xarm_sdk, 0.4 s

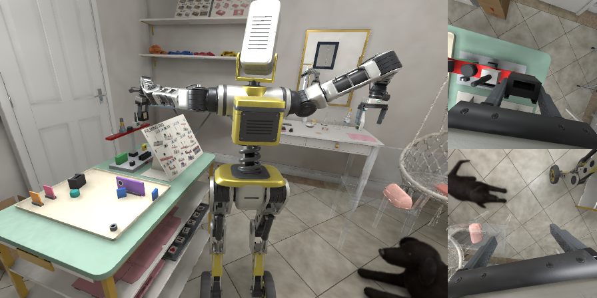R 192 -649 339, 0 0 -100, 0 100 0, 110. L 515 617 263, 7 20 -98, 95 -32 0, 58. Base. Camera -798 163 560, 93 -6 -37, -5 -100 4
right.set_servo_cartesian([192.2, -649.3, 338.6, -180.0, 0.0, 180.0])
right.set_gripper_position(850)
left.set_servo_cartesian([515.1, 616.9, 262.8, 179.8, -12.3, 71.6])
left.set_gripper_position(446)
base.move(0.0, 0.0, 0.0)

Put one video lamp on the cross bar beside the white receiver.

right.set_servo_cartesian([192.2, -649.4, 338.4, -180.0, 0.0, 180.0])
left.set_servo_cartesian([515.9, 615.4, 259.3, 179.8, -12.3, 71.6])
left.set_gripper_position(368)
